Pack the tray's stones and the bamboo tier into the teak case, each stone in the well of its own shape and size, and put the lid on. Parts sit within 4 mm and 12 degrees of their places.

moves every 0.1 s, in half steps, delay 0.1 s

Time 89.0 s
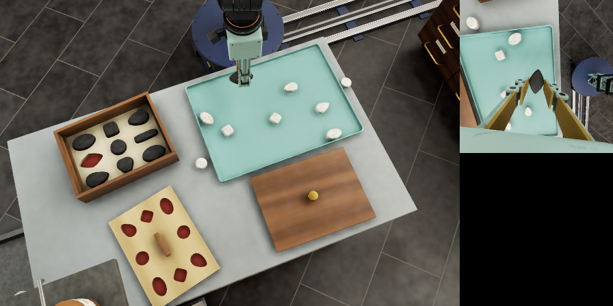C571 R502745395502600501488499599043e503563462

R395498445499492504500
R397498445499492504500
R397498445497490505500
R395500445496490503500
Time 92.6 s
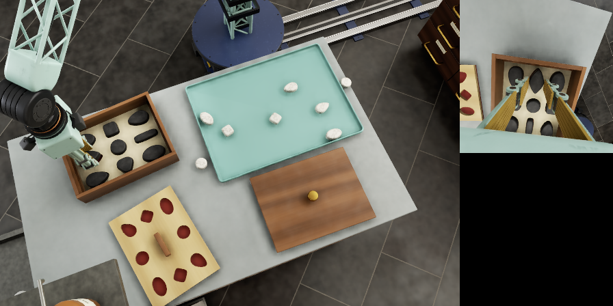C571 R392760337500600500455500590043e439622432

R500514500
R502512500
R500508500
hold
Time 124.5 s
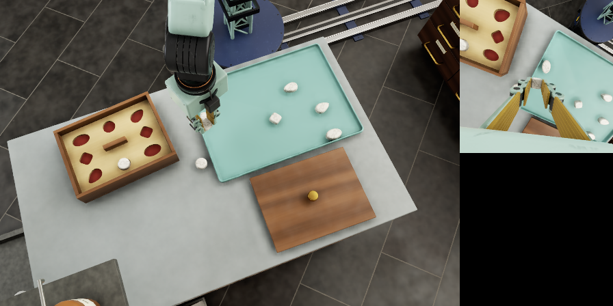C571 R472744355501600501574498568030e483583443

R391498475496482503500
R393500473498482502500
R391500475498482502500
R393500473498482502500
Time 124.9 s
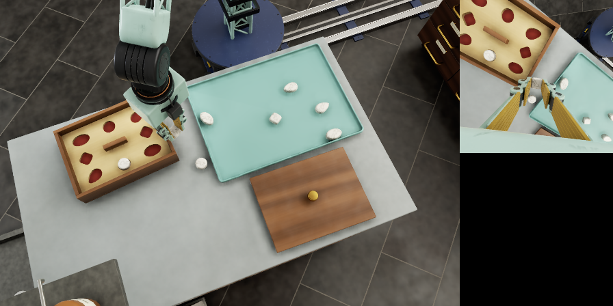C571 R450744350502600501564498577030e471590441

R393502474497482505500
R393500473497482505500
R393500474496482503500
R393500474498482502500
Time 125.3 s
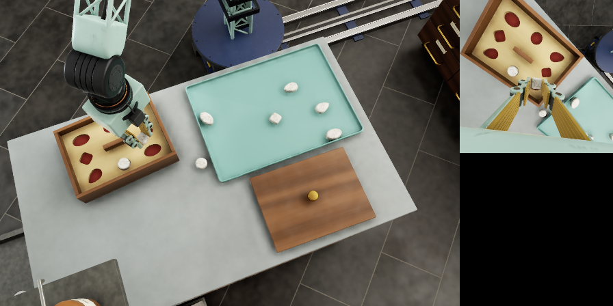C571 R430744345501600501554499584030e461595439

R391502475498482502500
R393500473498482502500
R397502476498484502500
R406506478496484503500
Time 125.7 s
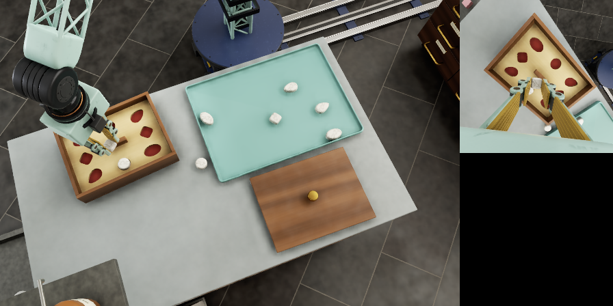C571 R408743340502600501543498590030e449606436

R425508480496486503500
R444508487497490505500
R470506492
R487502495499498504500
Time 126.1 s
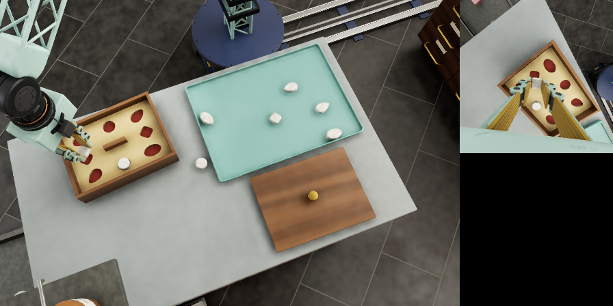C571 R391745336501600501533499594030e439618434

R495500497
hold
hold
hold
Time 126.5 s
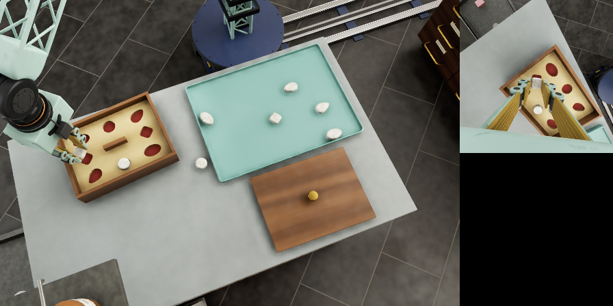C571 R389745336500600500533500595030e439618434

R502506500
R502514500
R500528500
R500538500
R500540500
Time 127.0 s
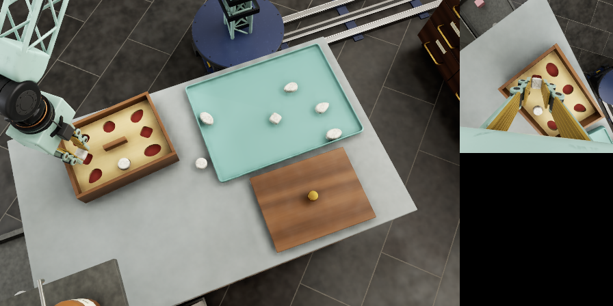C571 R390749335500600501533500595030e438620433

R500532500498500500500
R500520500
R500514500
R500510500
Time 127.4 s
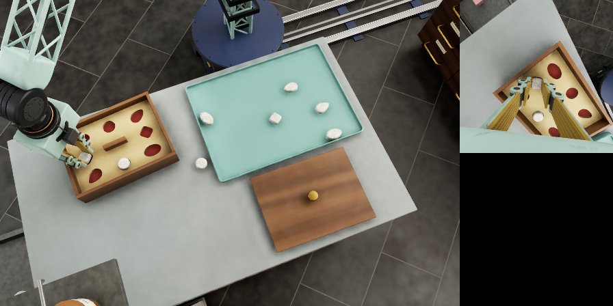C571 R390755335500600500533500595030e438622432

R500506500
hold
hold
R500500500500500500514
R500500500500500500506
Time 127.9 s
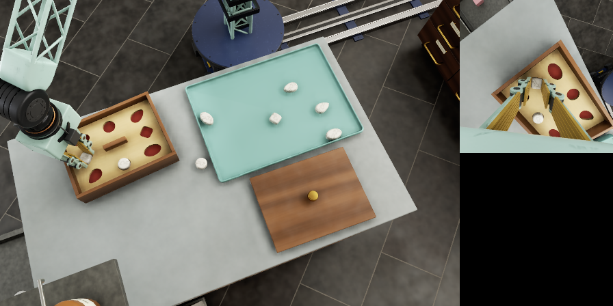C571 R390756335500600500533500595030e438622432

hold
hold
hold
R500496500
R502490502
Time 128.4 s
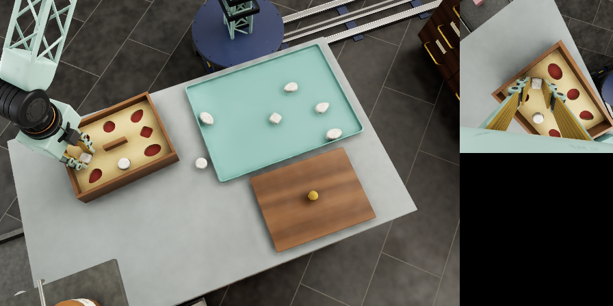C571 R390756335500600500533500595036e438622432

R507476503
R517464503
R536458507500502500500
R558462515502502500515
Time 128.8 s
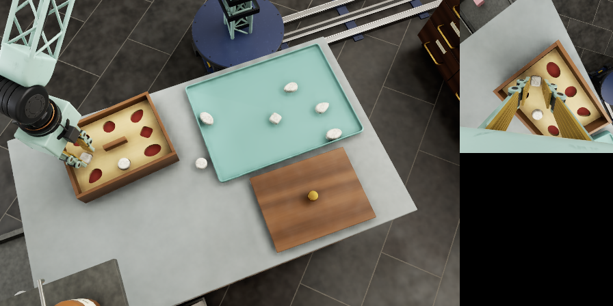C571 R391752336500600499533501595036e439619433

R580476521502504500500
R595486524502506500500
R605496526502506498500
R609496527502504498500
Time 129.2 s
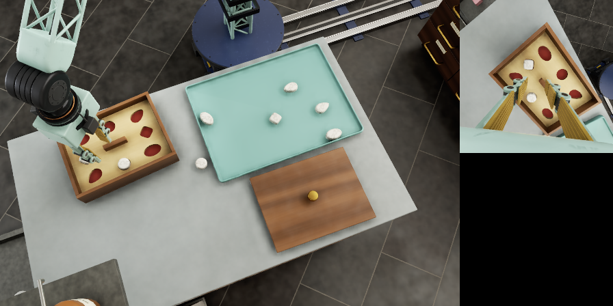C571 R406747340499600499536501593051e448606436

R609500527502504498500
R609498527502506498500
R609500527504506497500
R609498527504506497500
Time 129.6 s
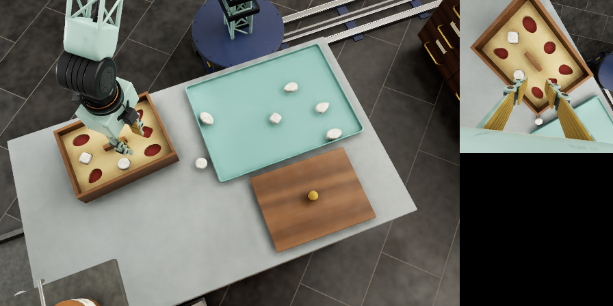C571 R429746345499600498539502592051e461595439

R609500527504504497500
R607500527502504498500
R607500527502506498500
R609500527504506497500
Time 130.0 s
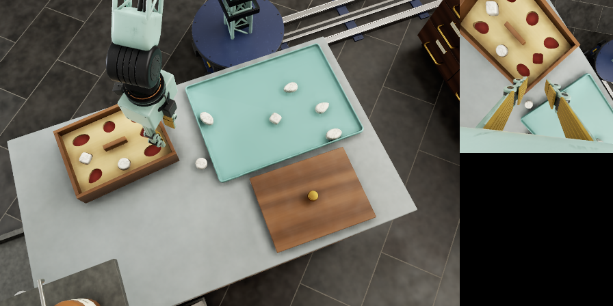C571 R454746352499600499543502590051e478586442

R609498527504506497500
R610500529
R607500527502504498500
R609498525501506496500
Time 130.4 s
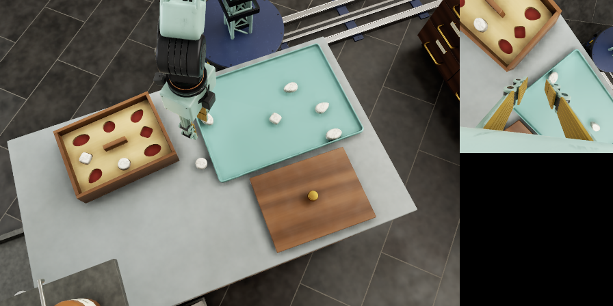C571 R474746357499600499546501589051e487582444

R609500527501506496500
R607500527502506498500
R607500527502506498500
R609500525
